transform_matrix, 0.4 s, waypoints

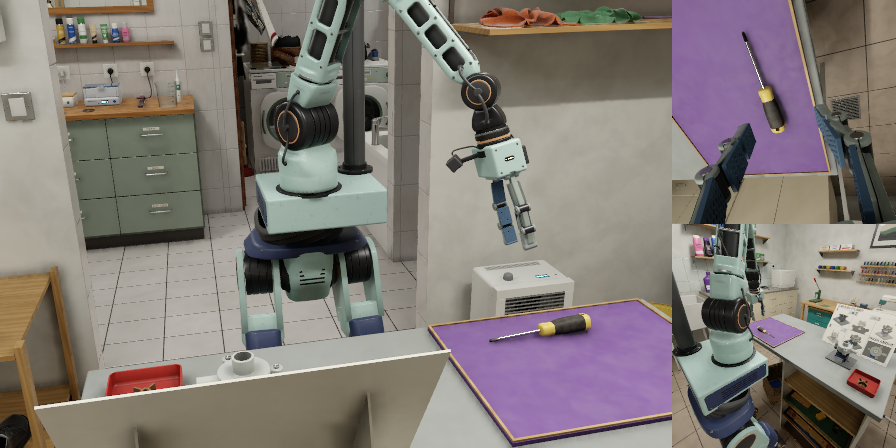R 378 336 183, 24 21 -95, -97 3 -24, 69. Base. Camera 1452 -252 636, -92 20 -34, 22 97 -2
matrix: 0.019 -0.970 0.242 0.378 -0.977 0.034 0.211 0.336 -0.213 -0.241 -0.947 0.183; gripper: 0.069
base: 0.000 0.000 0.000

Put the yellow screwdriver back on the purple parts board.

matrix: 0.022 -0.967 0.252 0.371 -0.973 0.037 0.227 0.329 -0.228 -0.250 -0.941 0.189
